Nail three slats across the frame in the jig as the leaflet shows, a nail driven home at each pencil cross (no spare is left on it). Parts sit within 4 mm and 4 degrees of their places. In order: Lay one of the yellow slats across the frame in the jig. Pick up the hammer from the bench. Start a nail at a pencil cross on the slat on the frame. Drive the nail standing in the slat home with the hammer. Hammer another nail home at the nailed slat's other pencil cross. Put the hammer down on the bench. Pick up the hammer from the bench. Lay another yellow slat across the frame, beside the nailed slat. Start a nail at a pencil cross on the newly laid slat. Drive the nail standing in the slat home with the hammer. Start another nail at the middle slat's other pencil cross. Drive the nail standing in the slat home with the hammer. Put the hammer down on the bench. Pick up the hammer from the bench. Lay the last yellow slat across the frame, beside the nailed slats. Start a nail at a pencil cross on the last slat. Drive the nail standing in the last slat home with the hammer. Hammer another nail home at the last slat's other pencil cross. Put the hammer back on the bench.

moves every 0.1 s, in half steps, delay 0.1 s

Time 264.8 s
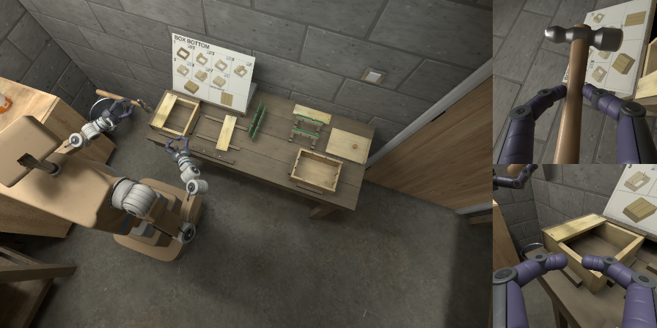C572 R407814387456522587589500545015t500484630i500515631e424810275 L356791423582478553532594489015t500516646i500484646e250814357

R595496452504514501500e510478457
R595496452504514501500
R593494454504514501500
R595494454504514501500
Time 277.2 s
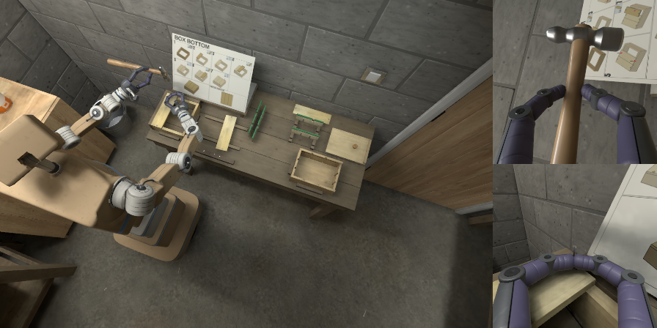C572 R392826459450507587587500550000t500493630i500505631e418793349 L376780459577478560526597503015t500515645i500483647e278805383

hold
hold
L491632502507500532500
L487726505510500556500
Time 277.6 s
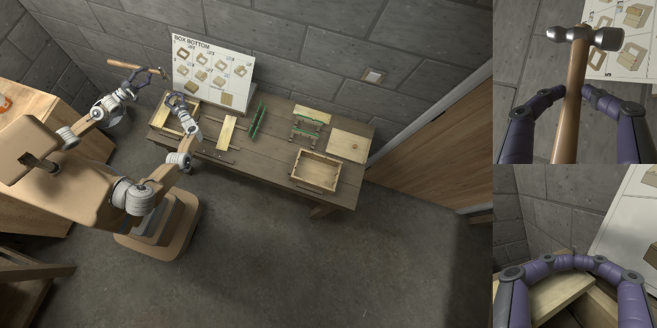C572 R392826459450507587587500550000t500493630i500505631e418793349 L376779459576477560526597503015t500515645i500483647e278805383

L492554500501500513500
L510318494493500457500
L510320492493500457500
L501424494
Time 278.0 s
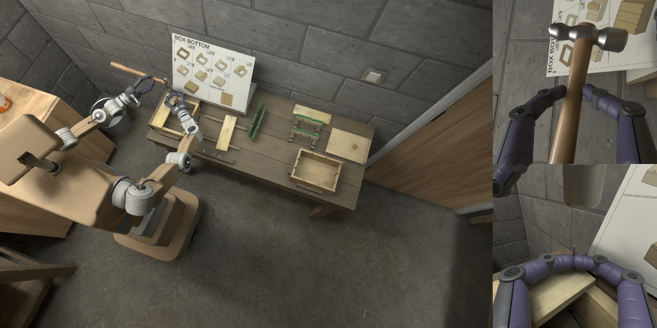C572 R392826459451507587587500550000t500493630i500505631e418793349 L376789460578482560518598505015t500516646i500484646e277806382

hold
hold
hold
hold
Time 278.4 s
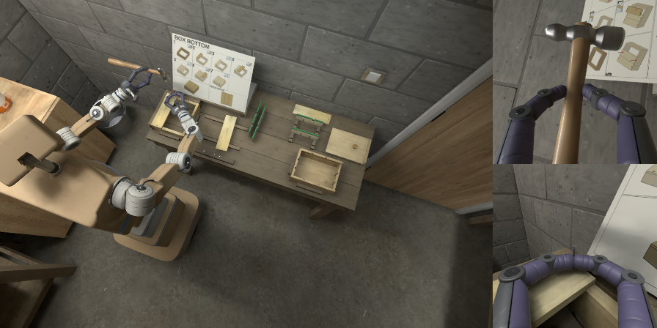C572 R392826459451507587587500550000t500493630i500505631e418793349 L376779459577477560526597504015t500516646i500484646e278806383

L498496500496500501500
R499496496 L498496500493500505500
hold
L498496500
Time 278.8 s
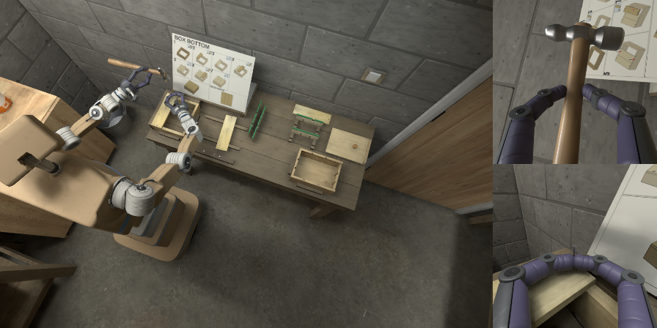C572 R392826459450507587587500550000t500493630i500505631e418792349 L376780459577481561523597501015t500516646i500484646e278805383

hold
hold
L495632503505500532500e479502501
L489726504510500554500e474504498
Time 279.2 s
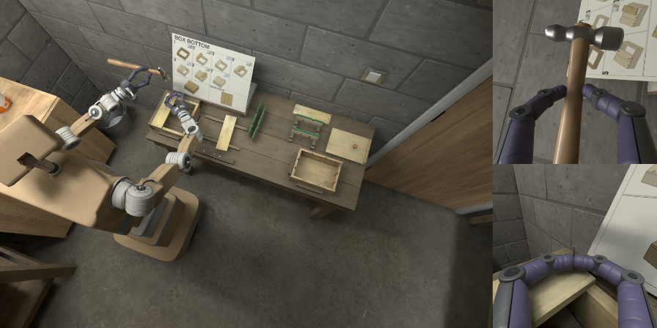C572 R392826459450507587587500550000t500493630i500505631e418792349 L376780460577481561523597501015t500516646i500484646e278805383

L492552500502500511500i500538478e492502500
L508324494491500459500e520492511
L510316492493500459500
L501430494
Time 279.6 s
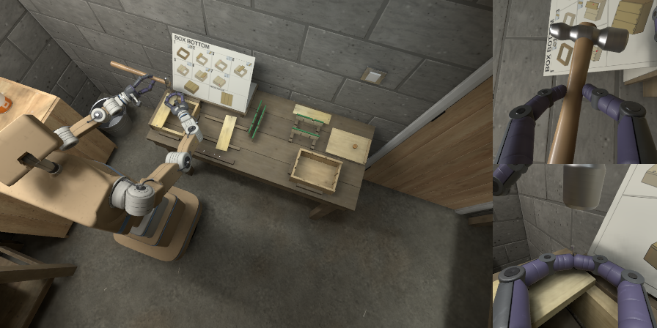C572 R392826459450507587587500550000t500492630i500505631e418793349 L376788460578485561517599502016t500516645i500484647e276806384

L497490497499500496500
Li500539475
R497498495
L500494498
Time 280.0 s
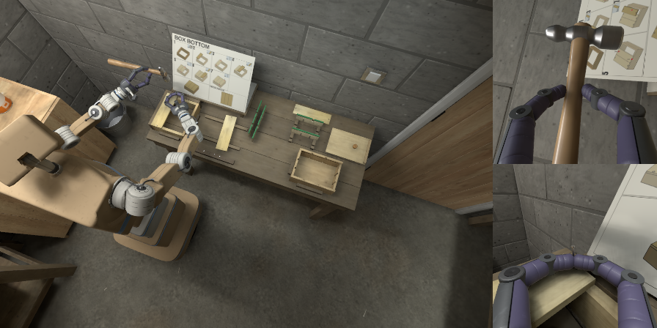C572 R392826459450507587587500550000t500493630i500505631e418793349 L376780460577481561524597500015t500516645i500483647e277805384

hold
L498496500
Ri500495496 L494500499504500499500
R499498496 L491502496507498497500
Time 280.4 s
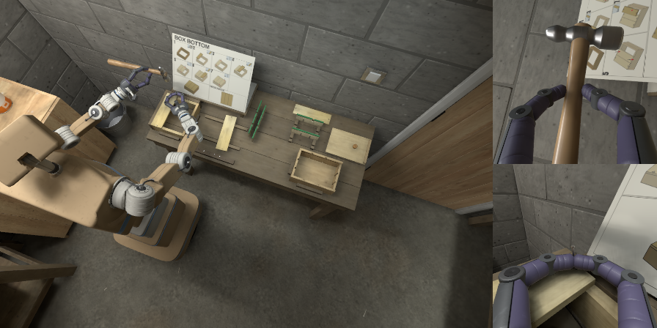C572 R392826459451507587587500550000t500493630i500505631e418793349 L376780460577481561524597500015t500516645i500484647e277805384

L493500496
hold
hold
hold
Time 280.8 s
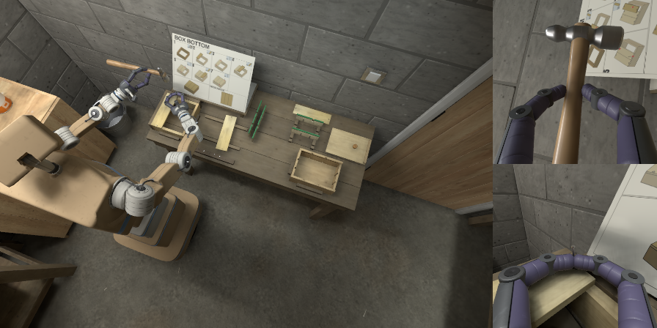C572 R392826459450507587587500550000t500493630i500505631e418792349 L375780459576479561524597503015t500516645i500484647e276806383

L496634501505500532500
L491726502508500553500
L495552497502502511500
L505322495493500459500
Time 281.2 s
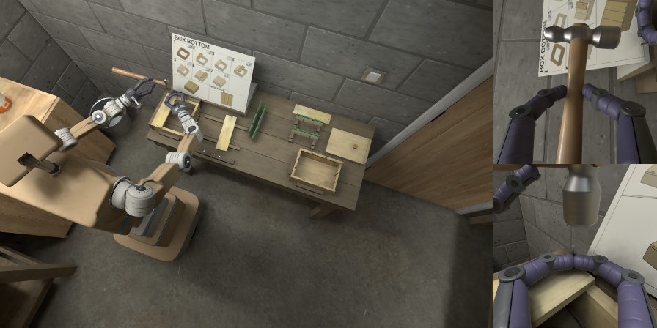C572 R392826459450507587587500550000t500492630i500505631e418792349 L374806460579493560504600507016t500515645i500483646e274807382

L505316495493500459500i500537478
L501426496
L498490498499500496500
hold
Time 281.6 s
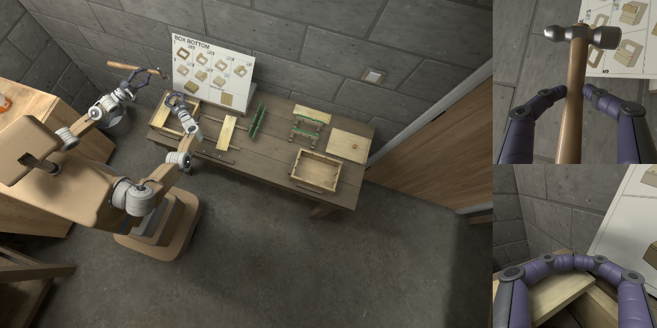C572 R392826459450507587587500550000t500493630i500505630e418792349 L375780459577479561524597503015t500516646i500484646e277806383

hold
hold
L502490500498500500500
L506486501494500499500
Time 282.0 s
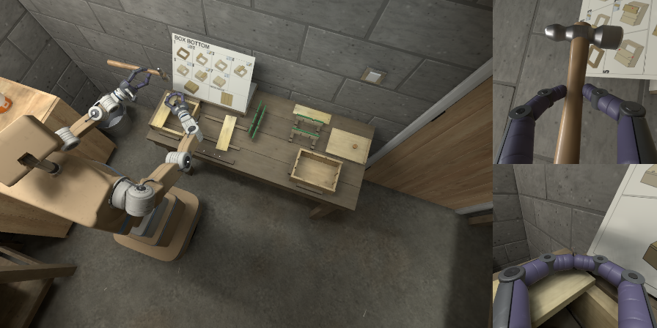C572 R392826459450507587587500550000t500493630i500505630e418792349 L375780459577479561524597503015t500516646i500484646e277806383

L504488499
hold
hold
hold
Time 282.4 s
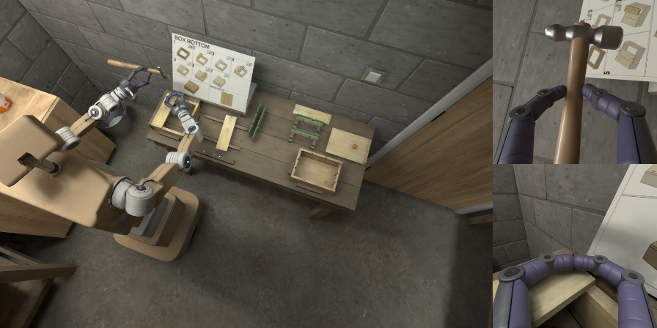C572 R392826459450507587587500550000t500493630i500505630e418792349 L376779460577481561524597500015t500516646i500484646e278806383

L493632503507500532500e477502503
L488724506510500556500
L492556500501500513500
L508326494493500459500i500539476
